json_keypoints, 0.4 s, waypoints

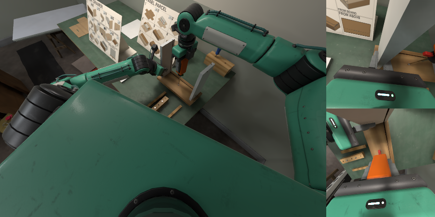R 538 155 200, 0 -1 -100, 93 -38 1, 42. L 569 269 103, 73 -24 -64, -30 -96 2, 15. Base. Head 28 65. Camera 110 32 618, 37 20 -91, 48 -88 0
{"right": {"points": [537.3, 156.0, 319.6, 509.0, 166.6, 199.5, 566.3, 143.4, 199.8]}, "left": {"points": [481.7, 297.7, 180.7, 563.8, 252.8, 103.6, 574.1, 286.1, 103.1]}, "base": [0.0, 0.0, 0.000], "head": [0.495, 1.130]}

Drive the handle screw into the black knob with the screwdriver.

{"right": {"points": [536.7, 156.0, 314.7, 512.9, 164.8, 194.5, 561.3, 145.2, 194.8]}, "left": {"points": [481.0, 299.4, 182.1, 565.1, 259.0, 105.9, 571.1, 278.5, 104.9]}, "head": [0.498, 1.128]}
